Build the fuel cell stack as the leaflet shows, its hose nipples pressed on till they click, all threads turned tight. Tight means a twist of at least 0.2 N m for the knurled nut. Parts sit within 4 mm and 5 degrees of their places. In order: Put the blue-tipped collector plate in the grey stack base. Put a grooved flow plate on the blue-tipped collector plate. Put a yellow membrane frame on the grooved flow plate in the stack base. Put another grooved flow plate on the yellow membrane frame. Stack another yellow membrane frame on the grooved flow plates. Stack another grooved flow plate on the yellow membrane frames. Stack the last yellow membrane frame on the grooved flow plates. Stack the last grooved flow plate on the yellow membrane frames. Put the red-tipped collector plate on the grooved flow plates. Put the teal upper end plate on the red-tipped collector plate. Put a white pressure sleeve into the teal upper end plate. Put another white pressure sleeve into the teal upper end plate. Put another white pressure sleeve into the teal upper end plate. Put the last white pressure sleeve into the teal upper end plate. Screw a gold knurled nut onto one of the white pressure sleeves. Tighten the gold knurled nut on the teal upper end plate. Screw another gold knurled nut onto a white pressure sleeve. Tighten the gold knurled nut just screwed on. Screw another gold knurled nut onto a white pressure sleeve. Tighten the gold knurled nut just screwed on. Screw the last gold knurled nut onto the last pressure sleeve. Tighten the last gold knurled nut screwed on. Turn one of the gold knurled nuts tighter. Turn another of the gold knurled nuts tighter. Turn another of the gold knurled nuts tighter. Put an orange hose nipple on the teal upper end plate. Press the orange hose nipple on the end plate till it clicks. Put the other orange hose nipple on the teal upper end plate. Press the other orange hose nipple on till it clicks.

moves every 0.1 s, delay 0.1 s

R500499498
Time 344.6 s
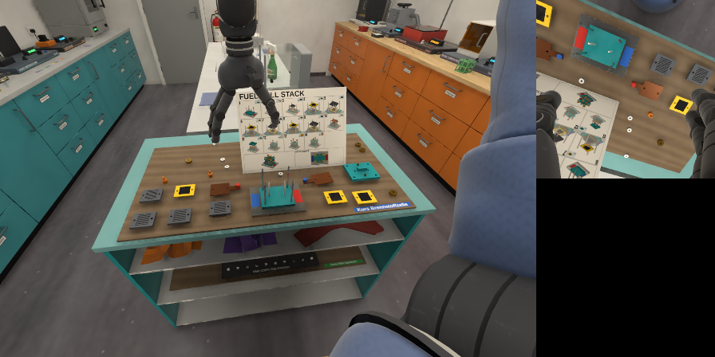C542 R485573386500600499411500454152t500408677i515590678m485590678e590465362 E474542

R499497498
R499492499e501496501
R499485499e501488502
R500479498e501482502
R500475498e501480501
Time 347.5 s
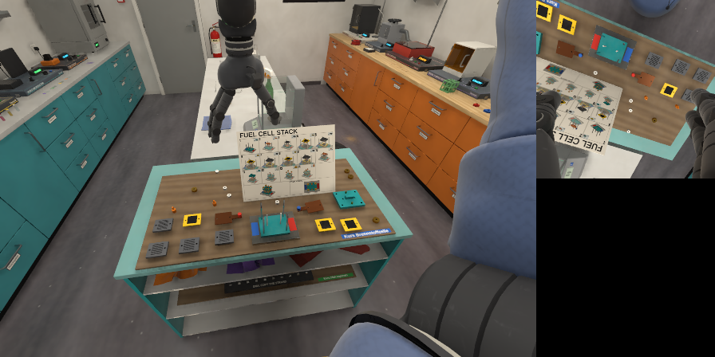C542 R485573386500600499411500454152t500408677i515590678m485590678e590465363 E474542

B527504438
B530504431
B530504429
B528504432
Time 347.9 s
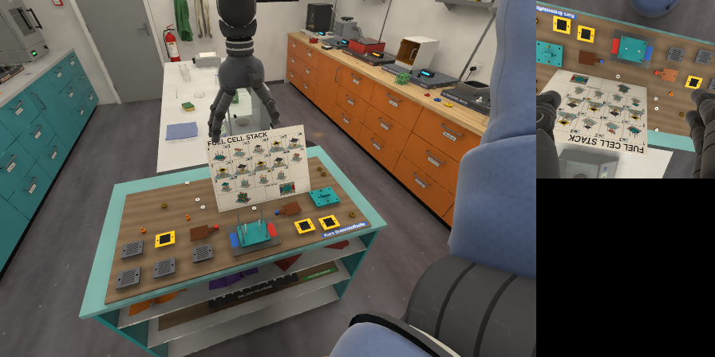C542 R485573386500600499411499454152t500408677i515590678m485590678e590465362 E474542

B526504439
B521503451
B515502465
B507501482
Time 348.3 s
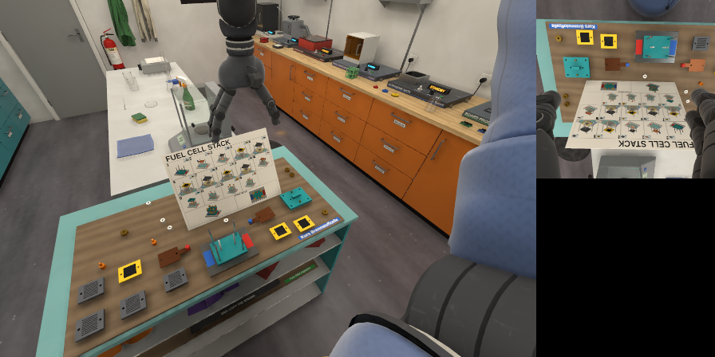C542 R485573386500600499411499454152t500408677i515590678m485590678e590465362 E474542

hold
hold
hold
hold
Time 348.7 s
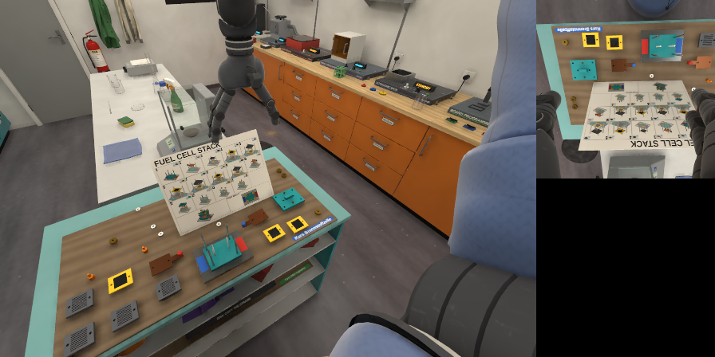C542 R485573385500600499411499454152t500408677i515590678m485590678e590465362 E474542

hold
hold
hold
hold
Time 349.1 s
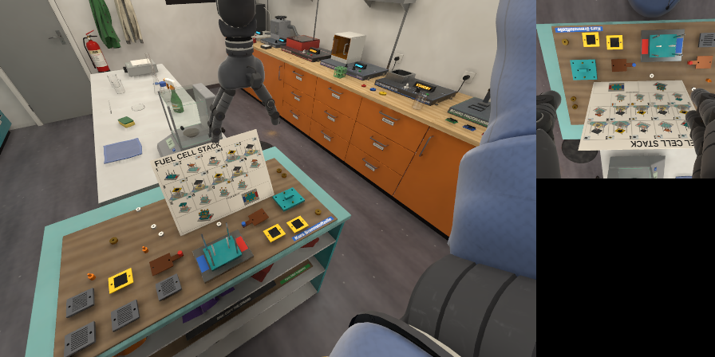C542 R485573386500600499411499454152t500408677i515590678m485590678e590465362 E474542

E504500
E524500
E552500
E576500
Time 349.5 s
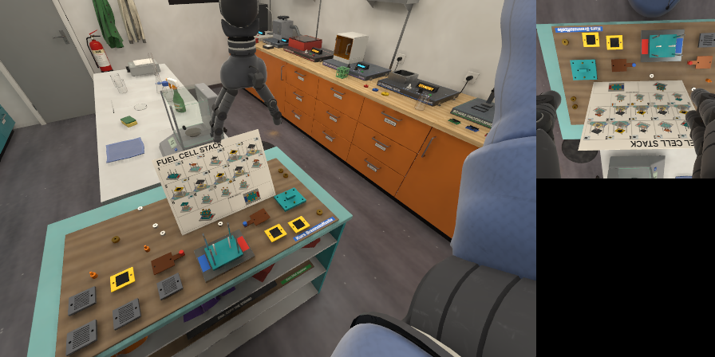C542 R488573386500600499410499456152t500408677i515590678m485590678e593465360 E475542

E582500
E565500
hold
hold
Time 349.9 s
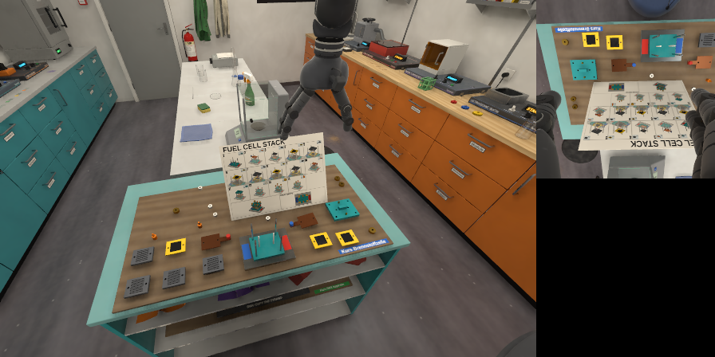C542 R537573383500600499401499486152t500408677i515590678m485590678e629465327 E493542

hold
R499499499
hold
hold
Rt500501500i500499500m500499500
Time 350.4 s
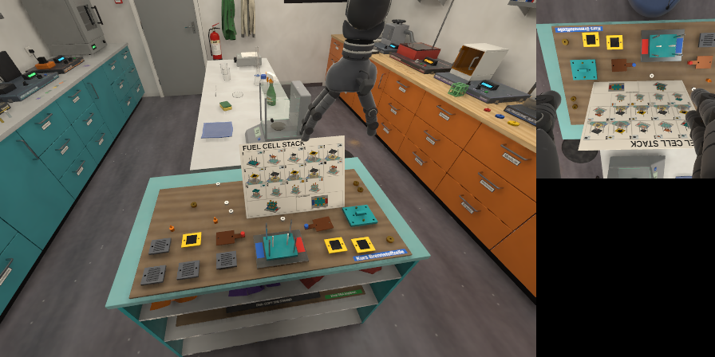C542 R547573381500600499400499492152t500408677i515590678m485590678e635465319 E496542

R499503499500497500500t500509500i500491500m500491500
R500508499499493500500t500512500i500488500m500488500
R501515499499489500500t500511500i500489500m500489500
R501521500499486499500t500508499i500490499m500490499
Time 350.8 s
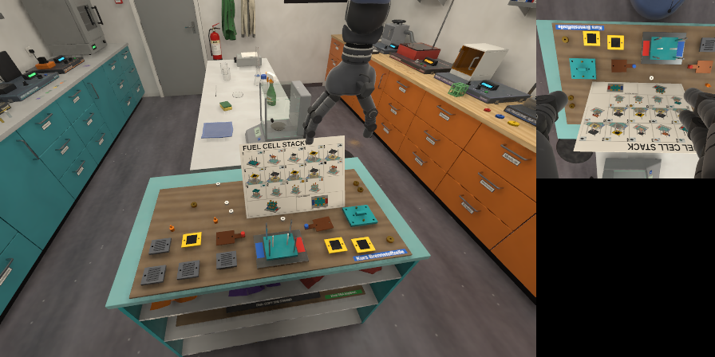C542 R547576381500600498401499485139t500418677i515580679m485580679e635466320 E496542

R501528501499482499500t500506500i500489500m500489500e498510512
R501534501499479499500t500506500i500489500m500489500e497511513
R502536501499478499500t500506500i500488500m500488500e497513514
R503536500498478499500t500507500i500489500m500489500e497514515
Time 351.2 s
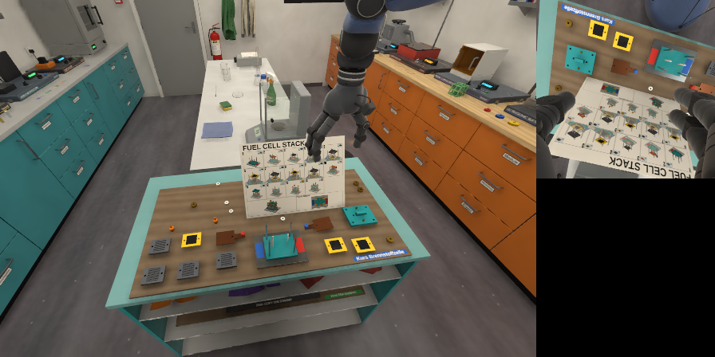C542 R548589382501600496409500459118t500427677i515567678m485567678e633469324 E496542

R503536500498478499500t500508500i500489500m500489500e496515516
R503536501499478499500t500508500i500488500m500488500e500524519
R503537501500478499500t500509500i500488500m500488500e504531521
R503537501499478498500t500509500i500490500m500490500e501528521
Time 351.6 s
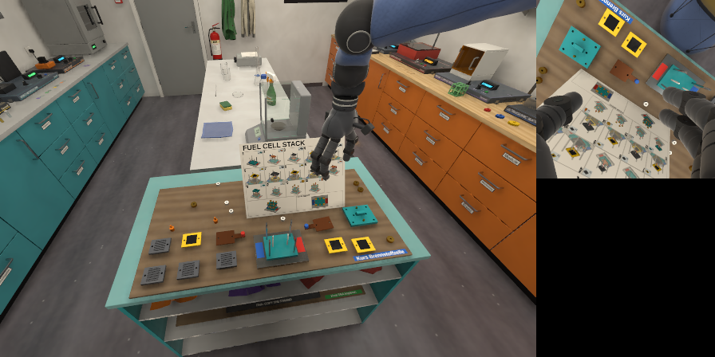C542 R550605383504600494427499432094t500436677i515553678m485553678e631476331 E496542

R502537501499478498500t500509500i500495500m500495500e495520518
R501536501500478498500t500509500i500497500m500497500e497525518
R502536500500478498500t500509500e502532518
R503536500500478498500t500502500i500497500m500497500
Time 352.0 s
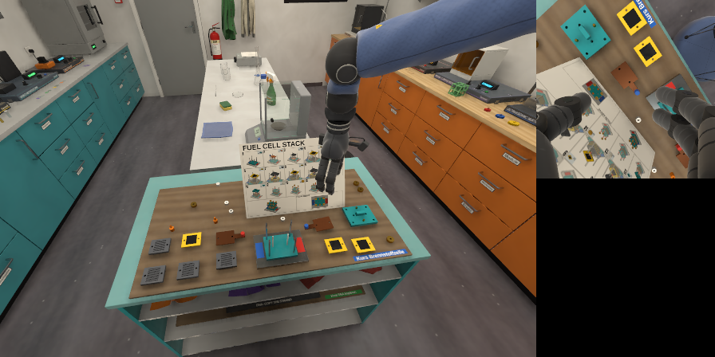C542 R551621384509600495453500412076t500447677i515546678m485546678e630486339 E496542

R503537501500478498500t500512498i500488498m500488498
R503536501500478498500t500501500i500499500m500499500
R503536500500478498500t500512498i500494499m500494499e501531514
R502536500500479498500t500499501i500506501m500506501e504535514
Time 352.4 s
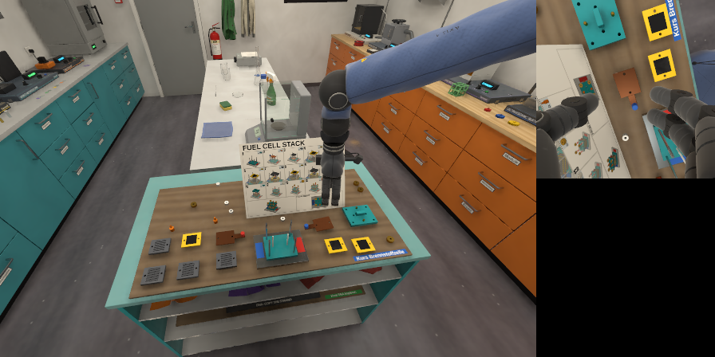C542 R553637385513599497484499401063t500454676i515540678m485540678e627496346 E496542

R502535500501481498500t500499500
R502533500501483499500e502530510
R501527499501487499500i500502500m500502500e508534507
R501521499501491499500e507528505
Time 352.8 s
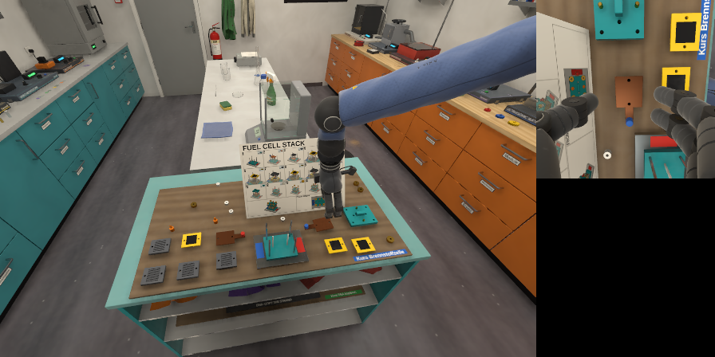C542 R554653385515599501511500401067t500454676i515544678m485544678e627508352 E496542

R500514499
R499508499500499500500
R498503499
R499500499
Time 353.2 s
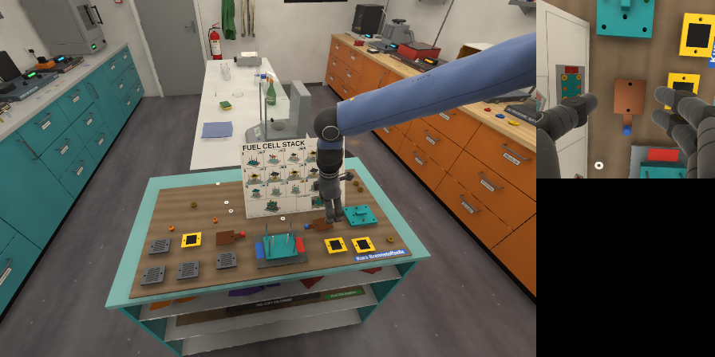C542 R555658385515599502517500401068t500454676i515544678m485544678e628516353 E496542

hold
hold
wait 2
R498498498
R498497498
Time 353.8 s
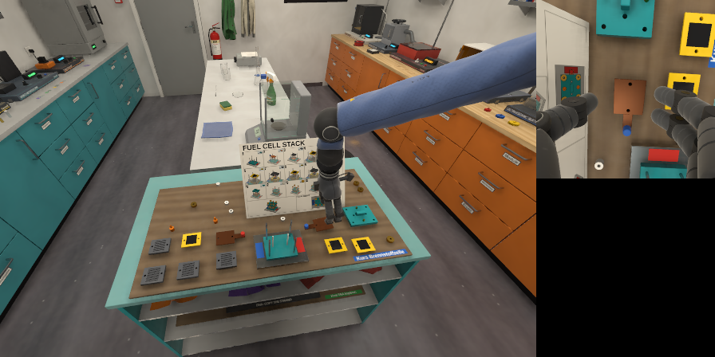C542 R555658385515599502517500401068t500454676i515544678m485544678e628516353 E496542

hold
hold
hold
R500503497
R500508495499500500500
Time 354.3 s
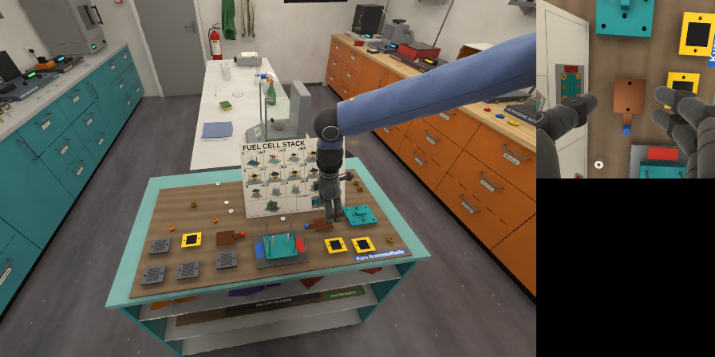C542 R555658385515599502517500401068t500454676i515544678m485544678e628516353 E496542

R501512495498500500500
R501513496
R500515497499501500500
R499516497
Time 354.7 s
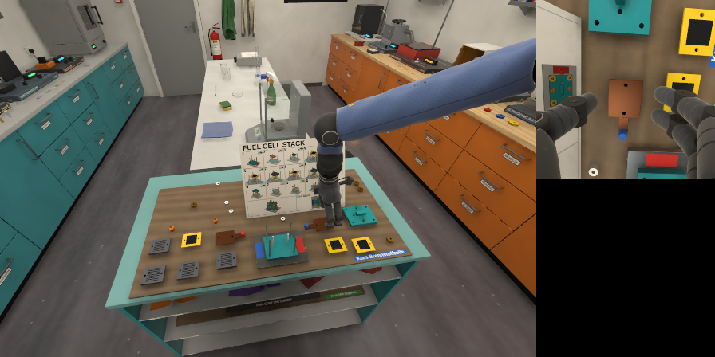C542 R555663384515599500517498401068t500454676i515544678m485544678e628519354 E496542

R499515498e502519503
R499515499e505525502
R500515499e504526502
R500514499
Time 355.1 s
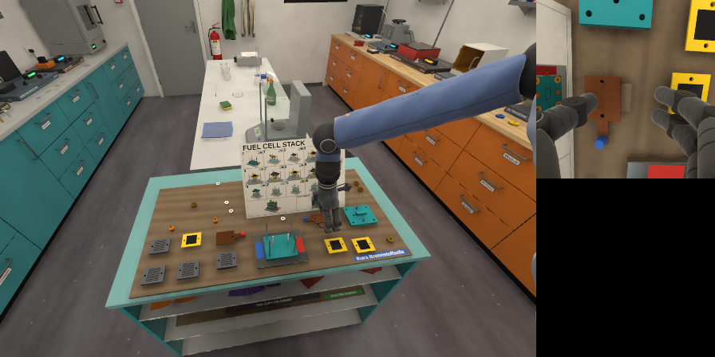C542 R555670383515599499516497401068t500454676i515544678m485544678e629527356 E496542

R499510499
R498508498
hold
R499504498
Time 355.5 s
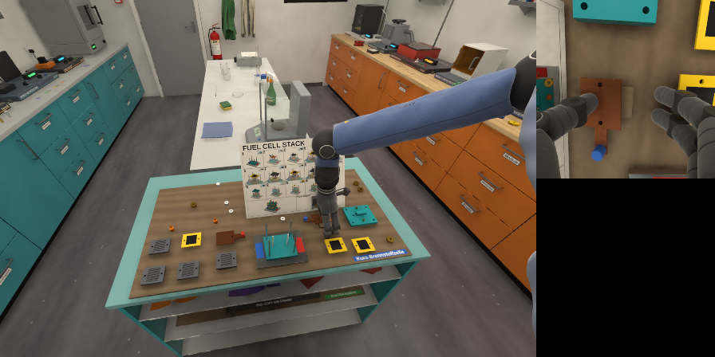C542 R555675383515599500516498401068t500454676i515544678m485544678e629531357 E496542

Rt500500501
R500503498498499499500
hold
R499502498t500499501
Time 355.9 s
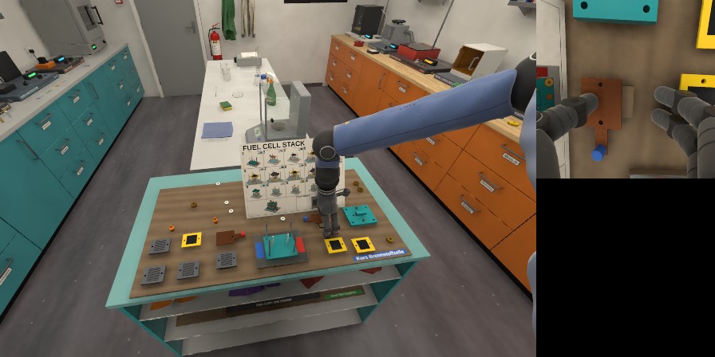C542 R555675384515599502516499401067t500455676i515544678m485544678e629532357 E496542

R499499498
R499494498
R499486498t500499501
R499480499
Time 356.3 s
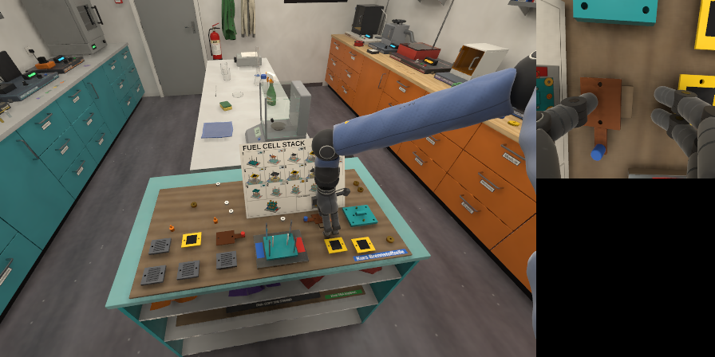C542 R555674383515599501516498401068t500454677i515544678m485544678e629531356 E496542

R499482499t500501500
R499488499
R499494499
hold
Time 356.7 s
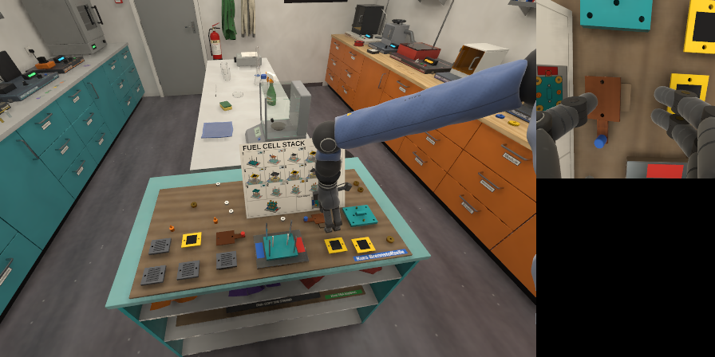C542 R555668383515599500516497401068t500454677i515544678m485544678e630528355 E496542

hold
R499493499
R498487500500500501500
R494481505500499504500e511493492
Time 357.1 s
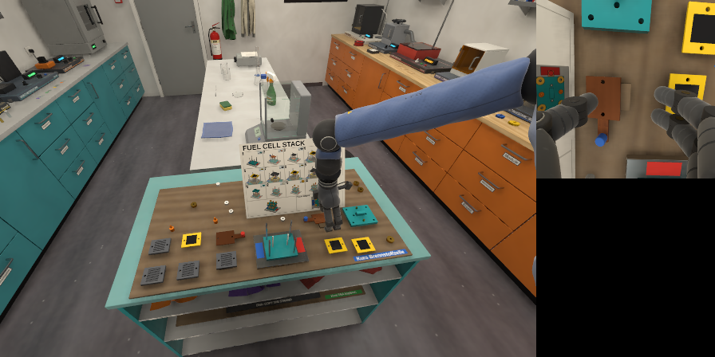C542 R555666383515599500516497401068t500454677i515544678m485544678e630527355 E496542

R491481509500499508500e517495488
R489490513501499510500e518501488
R489500513501498510500
R492506508500499506500
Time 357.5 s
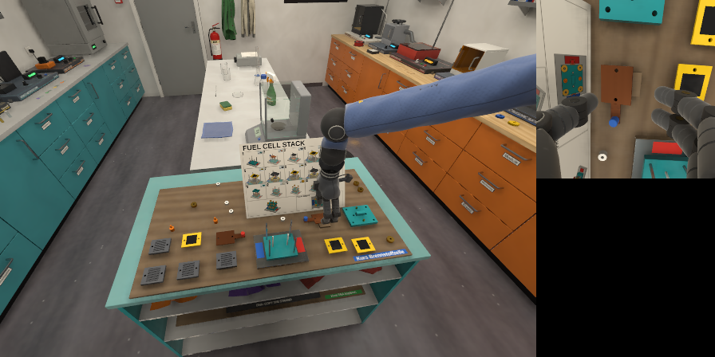C542 R551661388504600500518499402068t500454677i515544678m485544678e635524352 E496542

R496507503500500503500
R498505500
hold
hold
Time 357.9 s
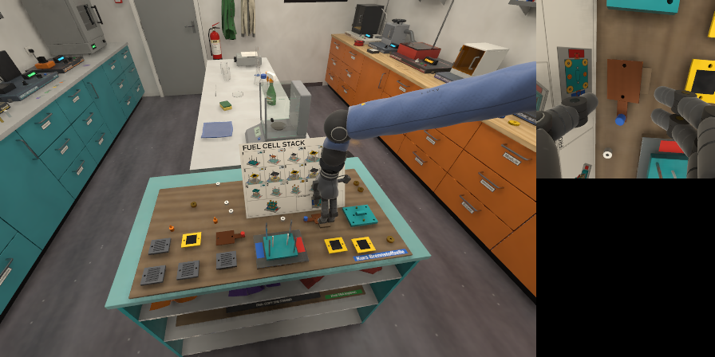C542 R550664389500600500519500402068t500454677i515544678m485544678e637527350 E496542

hold
R499492498
R499486499
R499485499
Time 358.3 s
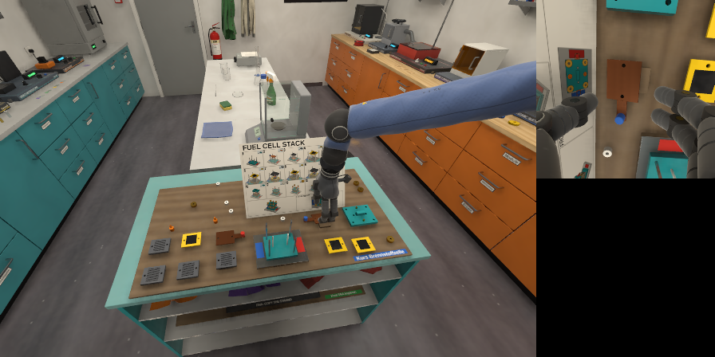C542 R550662389500600500519500402068t500454677i515544678m485544678e638527350 E496542

R499488499500501500500
R499489499500507500500
R499489499500516500500
R499489498500526500500e502498498
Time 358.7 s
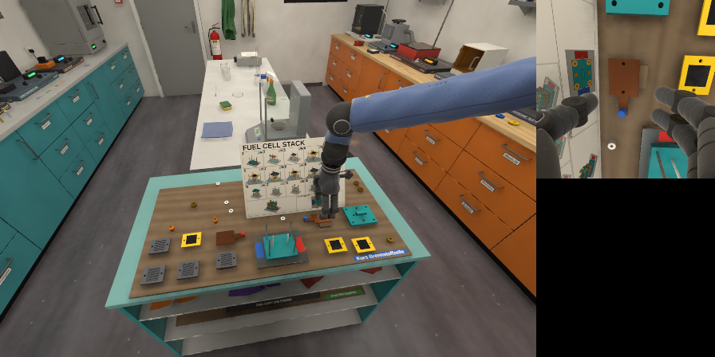C542 R550658389499600500512500401068t500454677i515544678m485544678e639525349 E496542

R499490498500533500500
R499490498500540500500
R499491498500546500500
R499490499500548500500e505506498
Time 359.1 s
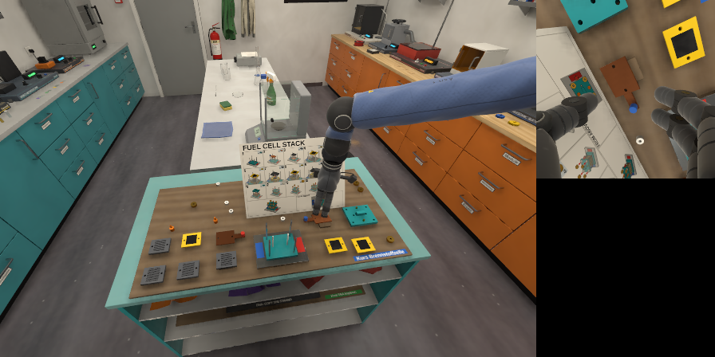C542 R550654389500600500461500408068t500454677i515544678m485544678e640525348 E496542

R499490499500548500500e502502499
R498490498500548500500e504502498
R498491497500548500500e505506498
R499492497500548500500e505506498
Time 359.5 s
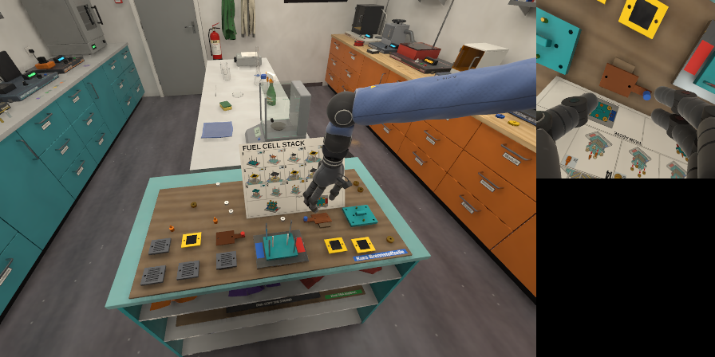C542 R550650389500600500410500456068t500454677i515544678m485544678e641526347 E496542

R499493497500548501500e505505497
R499495496500548501500e505506497
R499500496500549500500e502511500
R499505497500550500500e502513501
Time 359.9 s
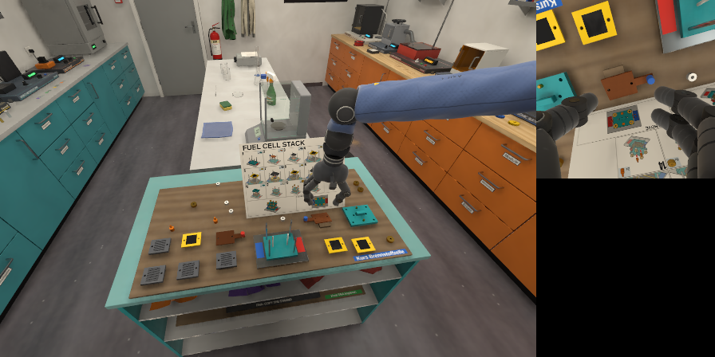C542 R550648388500600500403500524068t500454677i515544678m485544678e643528347 E496542

R498508498500550500500e503515501
R499508498500549500500e501510501
R499508498500545500500e499499501
R499508499501539500500e498496501
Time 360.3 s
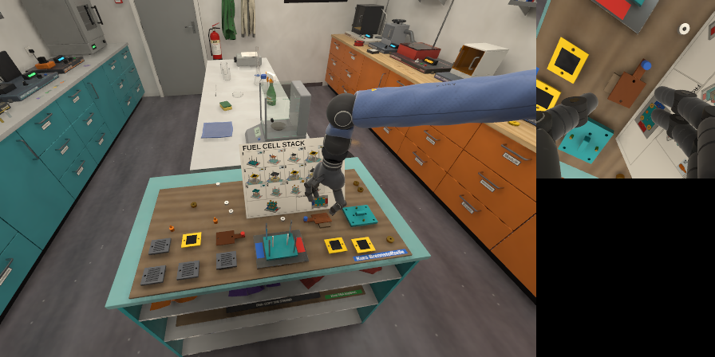C542 R550652387500600500444501583068t500454677i515544678m485544678e643532347 E496542

R499514499501530500500e499507502
R500524498500521500500e502518502
R499528499500511501500e499520503
R499529499e499517503
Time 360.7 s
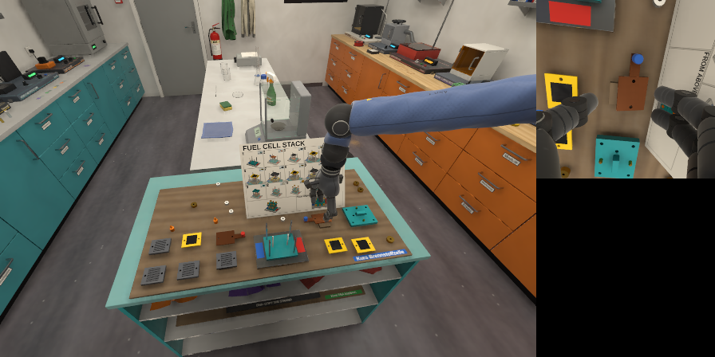C542 R550660387500600499480501598068t500454677i515544678m485544678e642534349 E496542

R499521499e499514502
R499513498
R499505498
R499500499
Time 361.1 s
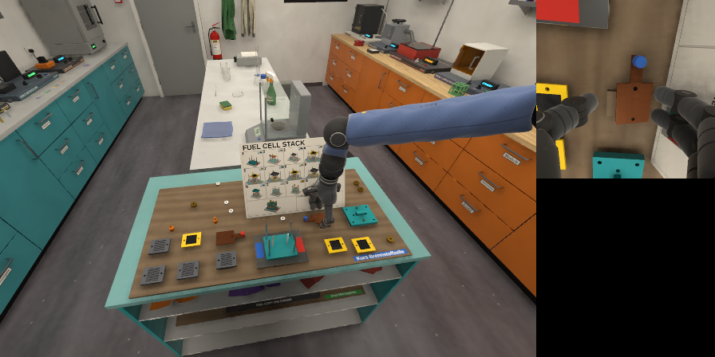C542 R550669387500600499481500598068t500454677i515544678m485544678e641539350 E496542

hold
hold
R500501500
R500504501
R500508501
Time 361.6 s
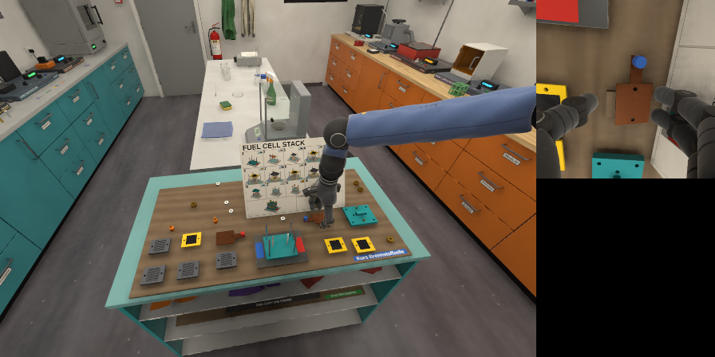C542 R550669387500600500481500598068t500454677i515544678m485544678e641540350 E496542

R499511501
R499511500
R498508499
R499505499
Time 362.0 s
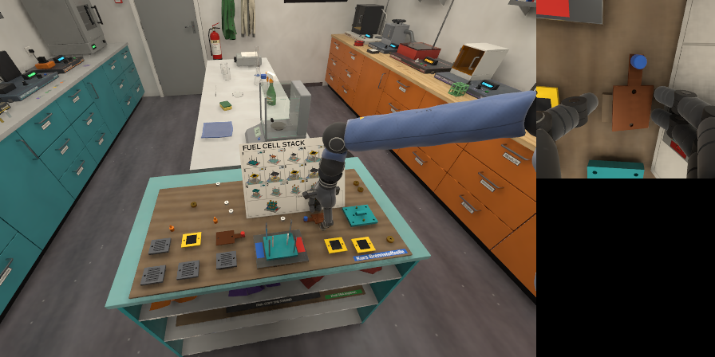C542 R550674388500600500481500598068t500454677i515544678m485544678e640543350 E496542

R499502499
R500500496
R500499494
R500499492
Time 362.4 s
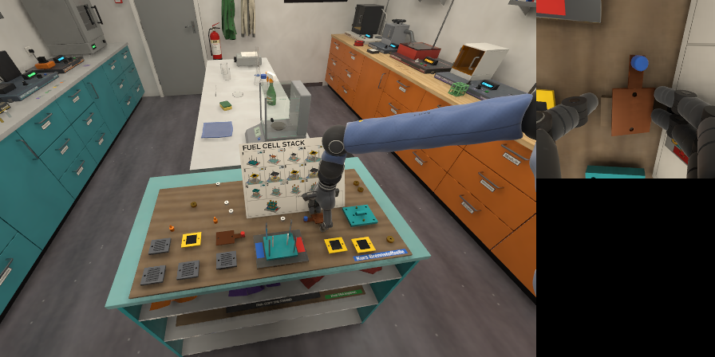C542 R550676388500600500481500598068t500454677i515544678m485544678e640544351 E496542

R500498492
R500499492
R501499492
R501499492
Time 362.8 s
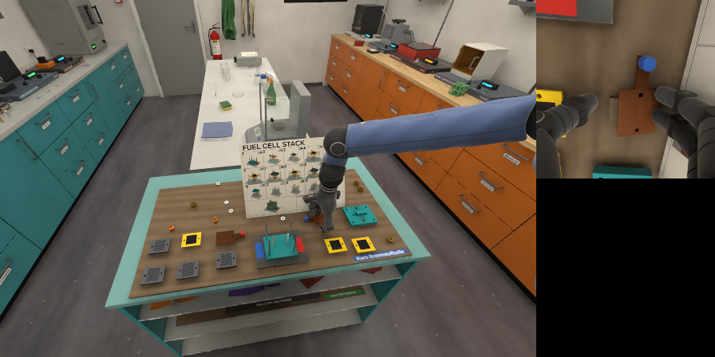C542 R550676385500600500481500598069t500454677i515545678m485545678e642544350 E496542

R501499492e502500498
R500499492i500498500m500498500e501498499
R500499493
R500497495
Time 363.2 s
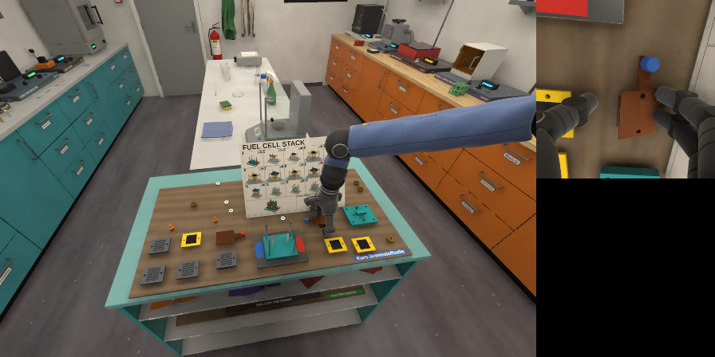C542 R551676382500600500481500598069t500454677i515546678m485546678e643544349 E496542

R500496496
R499495497i500497500
R499494496i500497499m500497499
R499494496
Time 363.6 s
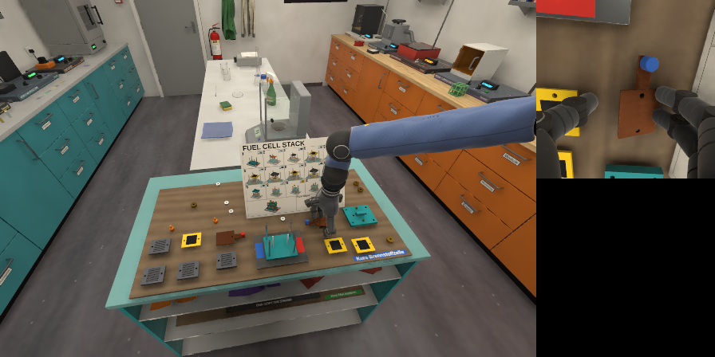C542 R551675381500600500481500598069t500454677i515545678m485545678e643544348 E496542

R499493497
R499492499
R499490501i500500501m500500501
R499489501i500501501m500501501
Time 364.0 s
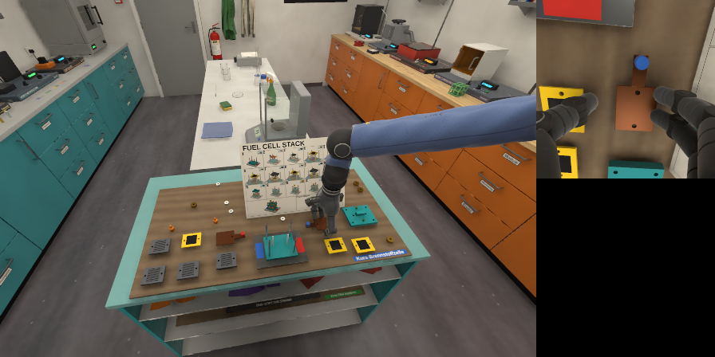C542 R551673380500600500481500598067t500454677i515543677m485543677e644542348 E496542

R499489501
R502490506i500501500m500501500
R505491511
R506494511
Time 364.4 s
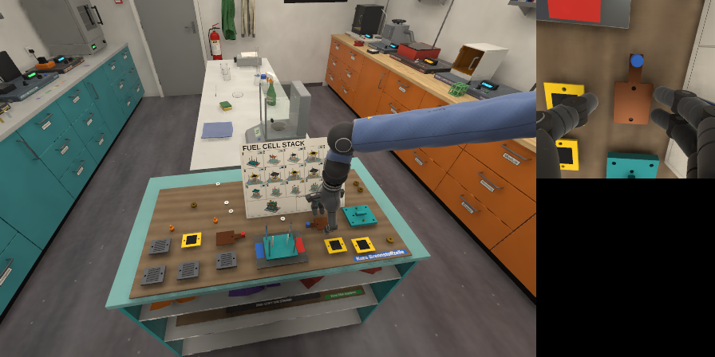C542 R552669382500600500481500598067t500454677i515544678m485544678e644541347 E496542

R504497507
hold
hold
hold
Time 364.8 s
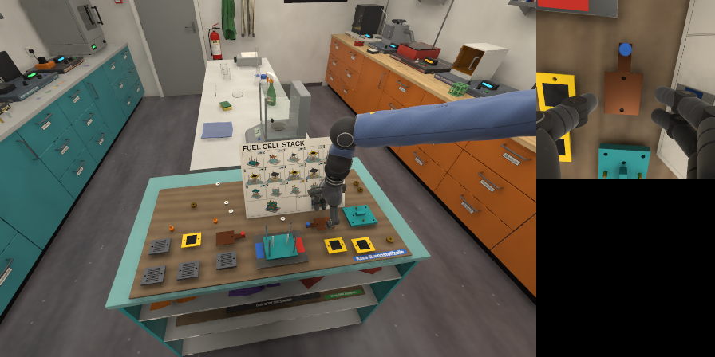C542 R553668385500600500481500598068t500454677i515545678m485544678e645540347 E496542

R499496499
R499494499
R499493499
R499492499500499500500
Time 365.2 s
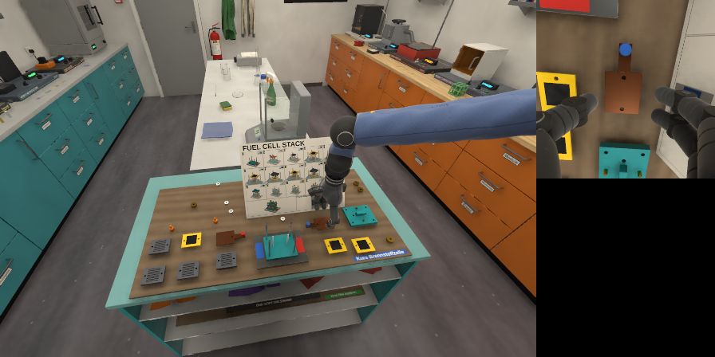C542 R553667385500600500481500598068t500454677i515545678m485544678e645540347 E496542

R499492500500493499500e500493500
R499492500500485499500e499492500
R498493499500475500500e500493499
R498493498500466500500e502493498
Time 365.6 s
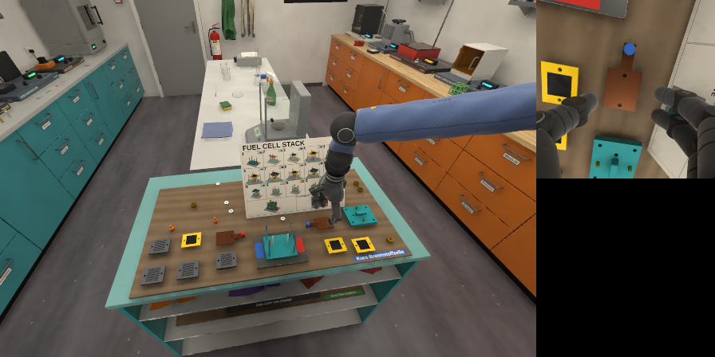C542 R554663385500600500466500594068t500454677i515545678m485544678e645536347 E496542

R499492498500458499500e499491500
R499493498500453499500e498490500
R498493498500450499500e498490500
R498492499500450500500e499491499
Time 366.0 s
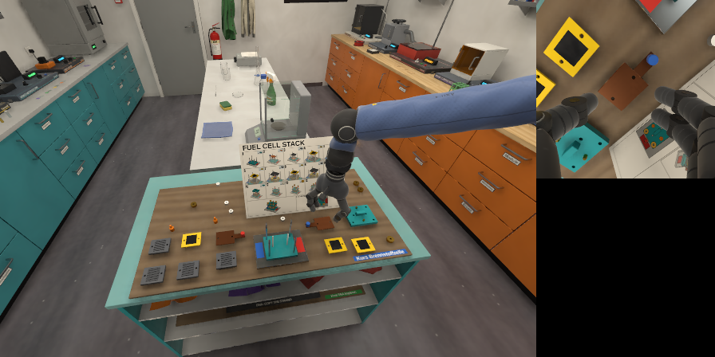C542 R553661385500600500417500556068t500454677i515545678m485544678e644532347 E496542

R498493498500450500500e499492499
R498493498500450499500e498491500
R497493498500450499500e498490500
R497494497500450499500e498492500
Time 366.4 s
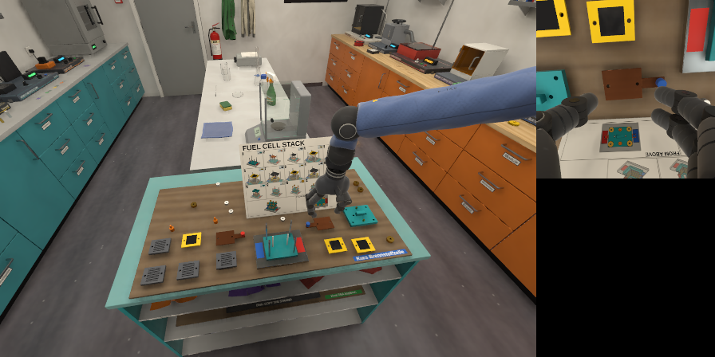C542 R553659385500600500401500486068t500454677i515545678m485544678e643528346 E496542

R497497497500450500500e497492500
R497500498500450500500
R498503498500450499500
R498504499500450499500e495496503
